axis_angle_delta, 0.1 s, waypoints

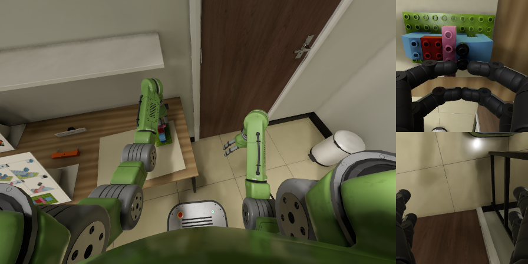R 387 -247 102, 0 0 -100, 0 100 0, 126, tips 18 -74 147, 18 74 147, -18 74 147, -18 -74 147. L 605 150 97, 0 0 -100, 98 19 0, 10, tips 19 13 130, 18 -13 130, -18 -6 130, -18 6 129. Base. Camera 99 -7 787, 52 -4 -85, -9 -100 0

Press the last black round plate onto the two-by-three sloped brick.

right position: 0.1 0.0 0.0
left position: -0.2 0.0 -1.6; rotation: -0.67 0.74 -0.01 0.4; gripper: 0.0; thumb: 0.0 -0.6 -0.2; index: 0.0 1.1 -0.4; middle: 0.0 0.7 -0.4; ring: 0.0 -0.7 -0.3
base: 0.0 0.1 0.0
